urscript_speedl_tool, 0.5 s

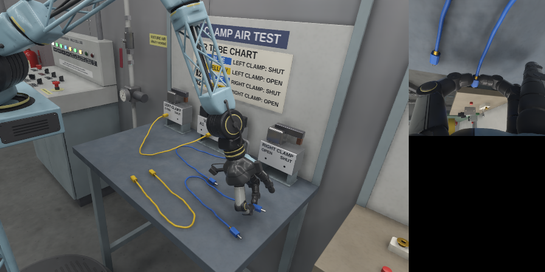R 177 532 630, 38 91 -14, 46 -5 89, 10, tips 0 -19 158, 30 109 170, 0 14 160, -30 98 175. Camera 577, 2 43 90, 100 -5 0

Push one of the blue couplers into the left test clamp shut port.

speedl(in_tool([0.043, 0.141, -0.182, -0.03, 0.00, -0.05]), a=5)
rq_move(255)
set_thumb([0.000, 0.003, -0.001])
set_index([0.000, -0.001, -0.001])
set_middle([0.000, -0.002, -0.001])
set_ring([0.000, -0.006, 0.003])
